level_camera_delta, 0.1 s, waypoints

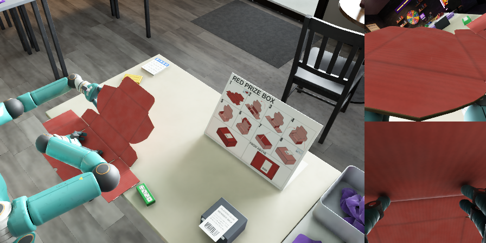R -374 1092 921, 47 68 57, -73 -7 68, 100, tips 0 -59 145, 12 58 146, -12 58 147. L -310 1038 1119, 82 9 -56, -49 62 -61, 14, tips 0 16 145, 12 -15 147, -12 -14 146. Base. Camera 1913, 1 72 70, 100 -2 0

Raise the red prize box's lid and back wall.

R500512499499500503485t500505502i500498501m500500500 L481465481531517481499t500500500i500500500m500500500 B500500500
